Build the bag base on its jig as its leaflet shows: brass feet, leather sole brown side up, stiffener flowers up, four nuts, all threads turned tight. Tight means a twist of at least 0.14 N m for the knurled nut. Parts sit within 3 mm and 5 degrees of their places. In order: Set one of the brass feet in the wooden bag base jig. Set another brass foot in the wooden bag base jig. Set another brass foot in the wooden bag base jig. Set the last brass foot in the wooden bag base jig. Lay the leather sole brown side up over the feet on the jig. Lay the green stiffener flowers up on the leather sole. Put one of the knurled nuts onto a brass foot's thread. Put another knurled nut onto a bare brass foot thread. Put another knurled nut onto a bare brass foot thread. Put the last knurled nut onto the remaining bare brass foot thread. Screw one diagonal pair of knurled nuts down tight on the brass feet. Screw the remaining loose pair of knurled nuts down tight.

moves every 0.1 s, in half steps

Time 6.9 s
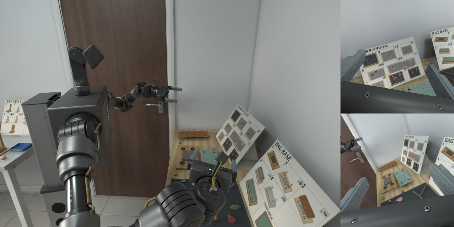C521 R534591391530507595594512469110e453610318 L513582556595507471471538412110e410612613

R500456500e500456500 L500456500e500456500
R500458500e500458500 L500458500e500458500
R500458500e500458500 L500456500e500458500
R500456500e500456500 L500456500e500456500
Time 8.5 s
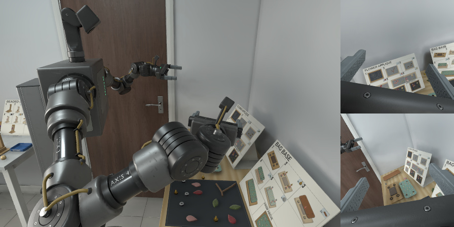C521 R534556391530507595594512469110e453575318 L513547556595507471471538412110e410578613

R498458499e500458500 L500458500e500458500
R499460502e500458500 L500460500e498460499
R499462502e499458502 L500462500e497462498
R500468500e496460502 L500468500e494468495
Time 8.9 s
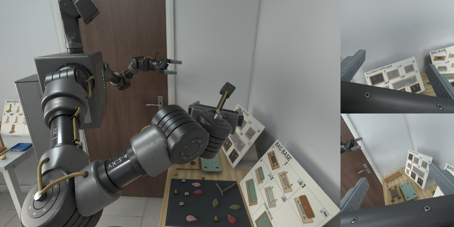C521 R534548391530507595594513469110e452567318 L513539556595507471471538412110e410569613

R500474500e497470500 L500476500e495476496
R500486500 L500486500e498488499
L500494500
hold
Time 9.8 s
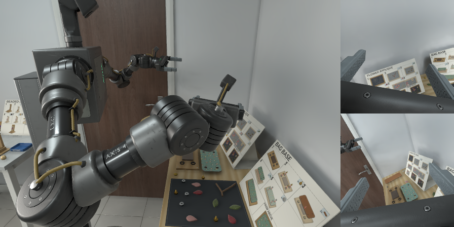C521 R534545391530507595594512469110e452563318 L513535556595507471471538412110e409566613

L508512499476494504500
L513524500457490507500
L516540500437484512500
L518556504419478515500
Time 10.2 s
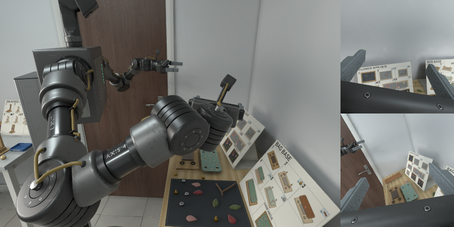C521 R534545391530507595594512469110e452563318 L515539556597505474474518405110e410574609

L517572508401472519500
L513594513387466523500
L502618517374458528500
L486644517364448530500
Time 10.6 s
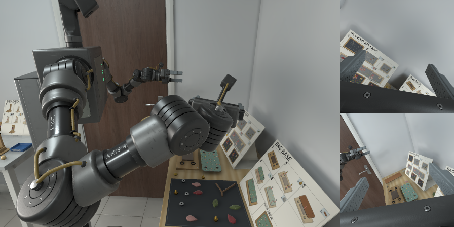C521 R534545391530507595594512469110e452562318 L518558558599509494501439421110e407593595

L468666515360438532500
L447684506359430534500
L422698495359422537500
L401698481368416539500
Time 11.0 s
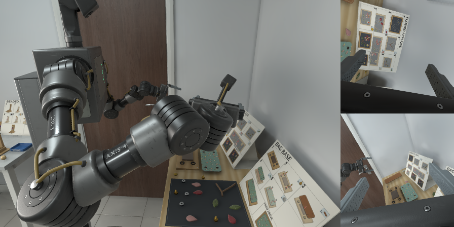C521 R534545391530507595594512469110e452562318 L510589560593534514534406500110e394612570

L383692464378414542500e420550359
L371676447390414543500e425532369
L367652439405416543500e430516382
L373624435419420541500e438508388
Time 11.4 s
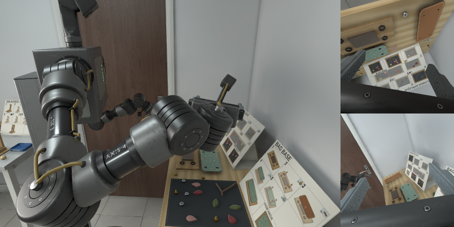C521 R534545391530507595594512469110e452563318 L484629550563576517524461589110e378619543

L386596438438432537500e448498411
L409568444452448531500e462496432
L435544459467462522500
L463524476482478514500
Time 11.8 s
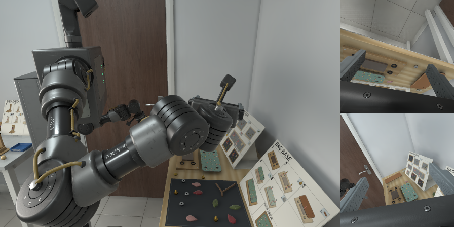C521 R534545391530507595594512469110e452562318 L465644539540592506490497599110e369619528

L485510490
hold
L500500500499500502500
hold
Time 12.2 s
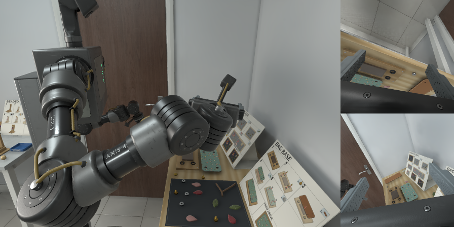C521 R534545391530507595594512469110e452563318 L462646538537593505486500599110e369618527

L502498501500500500500
R500502500
R505508504502504504500
R513520510503508512500 L500500500
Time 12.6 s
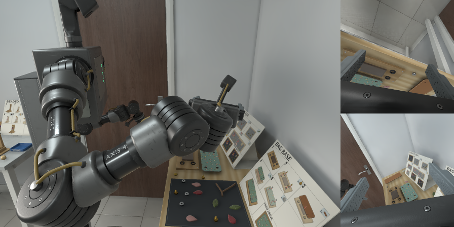C521 R535545391531507595594513468110e452563318 L463645538537593505486500599110e369618527

R519536515505512519500
R525550520507518526500e493532512
R531566525511524534500e486542517
R535578527515530542500e484552523
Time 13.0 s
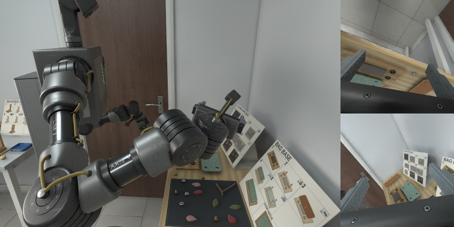C521 R540555395541508591586531459110e451569321 L463645538537593505486500599110e369618527

R535586530521536547500e481564531
R532596530528542555500e473570535
R528606532533548562500e468574541
R519610530538552565500e461576546
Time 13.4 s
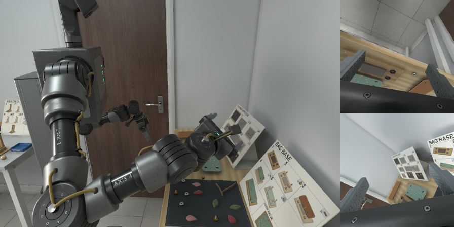C521 R546573401560511579555566449110e447583328 L463645538537593505486500599110e369619527

R507616526545556569500e454578553
R495618522551560571500e447576558
R480620520556564574500e441574563
R462622516560568575500e435570566
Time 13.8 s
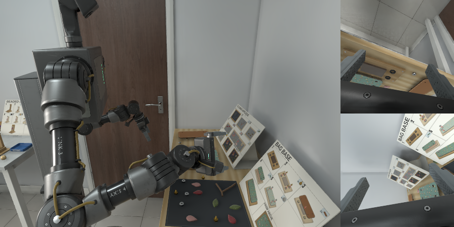C521 R546597405580523556496594467110e437598339 L463645538537593505486500599110e369618527

R445622515563572575500e430564570
R429618513562574574500e428558573
R412612512560576573500e426550574
R398604514558576571500e426542572
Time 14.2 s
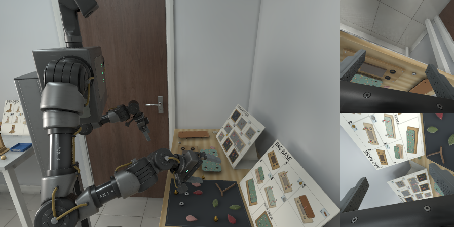C521 R533620408583547529446581523110e423609353 L463645538537593505486500599110e369618527

R385596517555578569500e429534571
R381584521549574564500e431526568
R380572523543568559500e437520565
R382558524536564554500e443516560
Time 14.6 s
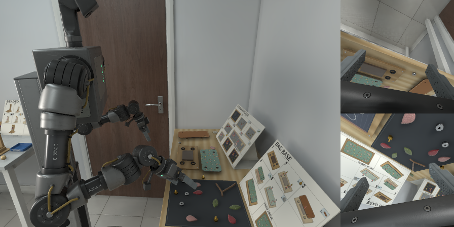C521 R509638412566574512445536575110e408615366 L463645538537593505486500599110e369618527

R392544524530556549500e451512553
R401534526525548543500e459508546 L500500500
R416524523520540536500e466504537
R436514516513530528500e476502527
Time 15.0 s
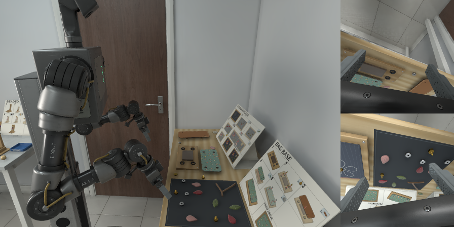C521 R489645417544589508469506595110e399616375 L463646538537593505486500599110e369619527

R457510512508520519500e486500522
R477506507504510511500e493500512
Re498500506
hold
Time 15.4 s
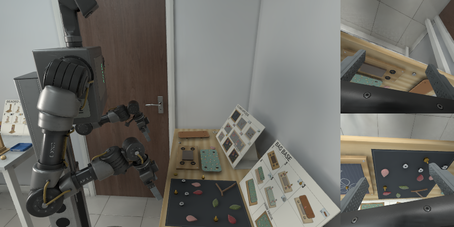C521 R483646419537593509478500598110e397616378 L463645538537593505486500599110e369618527

hold
hold
R497506498500498500500 L510504480500504500495
R492512494500494500500 L522508456500508500485
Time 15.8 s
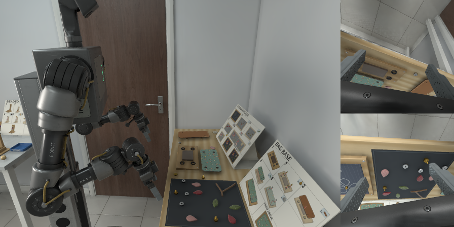C521 R483647418537593509477500597110e397616379 L463646537537593505487500599110e369618527

R492512494 L534512428498512499500
L540516410498514499485
R501502498 L547518395498516499500
L550520392500516497490
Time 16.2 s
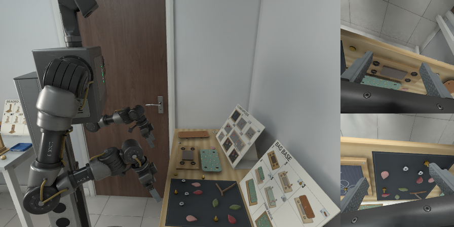C521 R482648418537593509475500597110e394616380 L472649518538592501497500600079e378620540

L551522387497518498500
L549522389497518498490
L549520386497518498500
L549518389498518496490
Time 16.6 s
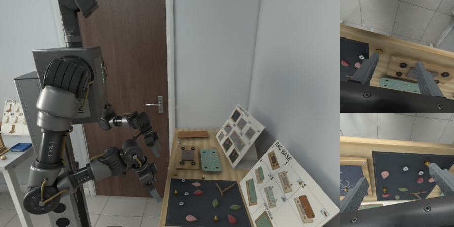C521 R482648418537593509475500597110e394616380 L482653496540592496509500600059e399620546

L549520389498518496500
L549520389497516498490
L549520389498516499500
L549520389498518496491
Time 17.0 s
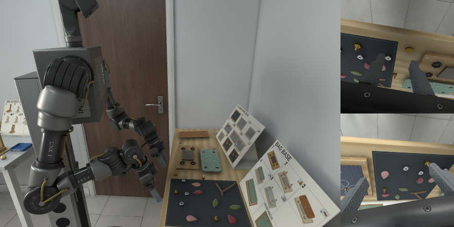C521 R482648418537593509475500597110e394616380 L490657478541591492518501598045e418618539

L549520389498518496500
L550520392498518496491
L546524396498516496500
L543530407499514494500
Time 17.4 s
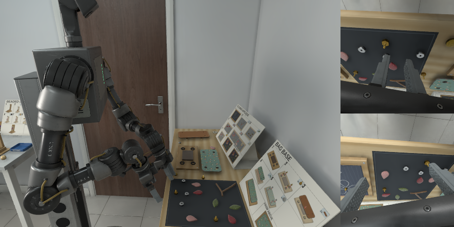C521 R482648417537593509475500597110e394616380 L501663454542590487530500595027e433614527

L528540438500510497500
L516544467
L503532490
hold
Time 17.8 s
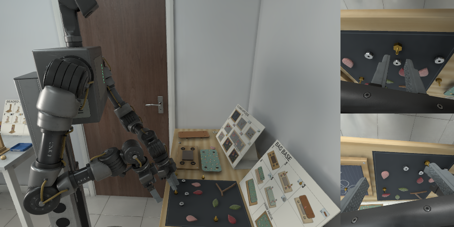C521 R482648417537593509475500597110e394616380 L504670447542589485534500594027e438611520

L500500500
hold
hold
hold
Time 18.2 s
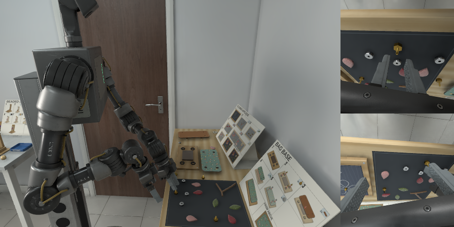C521 R482648417537593509475500597110e394616380 L504670447542589485534500594027e438611520

L497512498
L492522497498500499500e506498502
L492528497
L497526500
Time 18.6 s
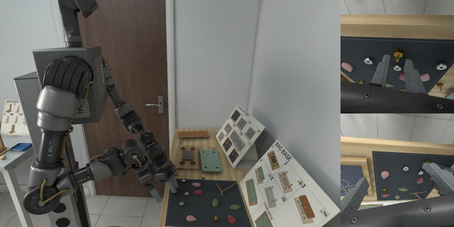C521 R482648418537593509475500597110e394616380 L503673447543589485533500594027e439610520

L498518499
hold
L500500500
L499500502500500500473
hold
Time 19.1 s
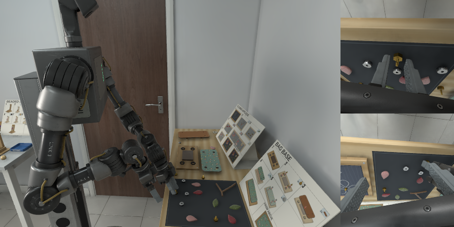C521 R482648418537593509475500597110e394616380 L503675447543589484534500594027e439610520

L500500500
hold
hold
hold
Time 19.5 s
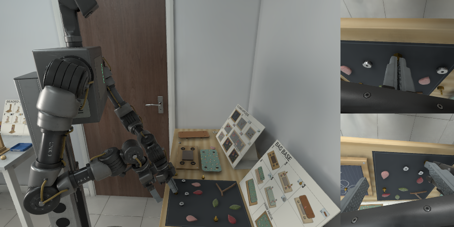C521 R482648418537593509475500597110e394616380 L503676447543589485533500594003e439610520

hold
hold
L500478500
L500456503
L504440518
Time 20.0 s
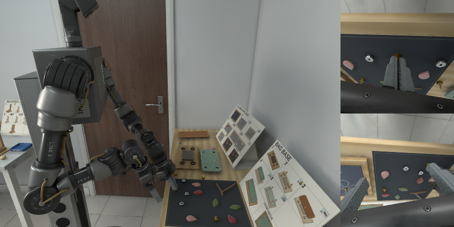C521 R482648417536593509475500597110e394616380 L503671447543589484534500594003e439611521

L505438539
L513456571500496500500
L517480595
L520498610502494501500
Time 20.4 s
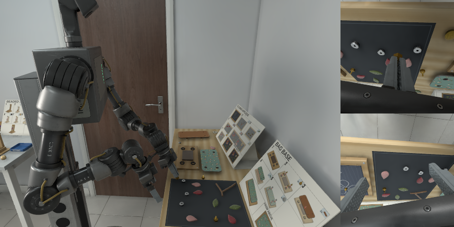C521 R482648418537593510475500597110e394616380 L505662462543589485532501595003e434613529

L521500613
L520500610500494500500
L519500609500494500500e473506550
L520502610501494498500
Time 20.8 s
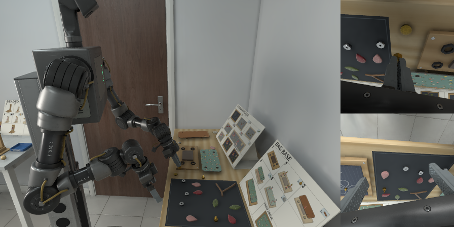C521 R482648417537593510475500597110e394616380 L509662484544589487528500596003e428615539

L520502610501496498500
L519504609500496500500
L516508599500494500500
L512522568
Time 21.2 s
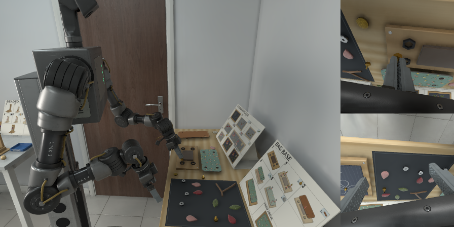C521 R482648418537593509475500597110e394616380 L513664505544589488525500597003e424615547

L506534538
L502526514
L501512506
hold
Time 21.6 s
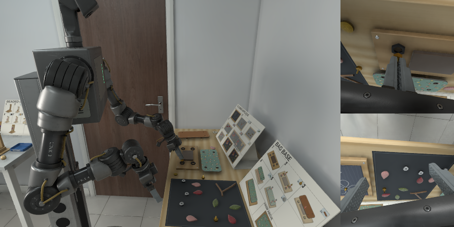C521 R482648418537593509475500597110e394616380 L514668508544589489525500597003e424614550

hold
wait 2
L501506498
L501514498
L500518497
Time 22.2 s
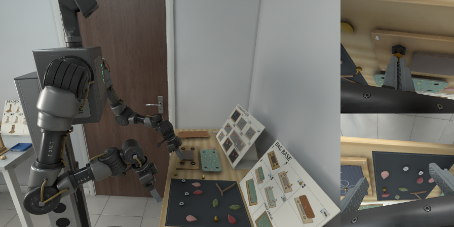C521 R482648418537593509475500597110e394616380 L514669507544589489525500597003e424614551

L500516500
L500512500
L499510502
hold
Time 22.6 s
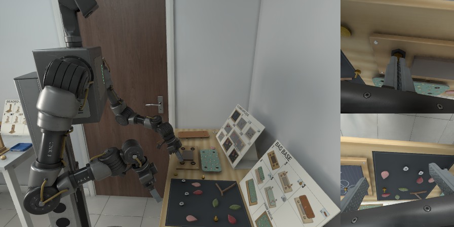C521 R482648418537593509475500597110e394616380 L514672507544589489525500597003e424614551

L500506500
hold
hold
hold
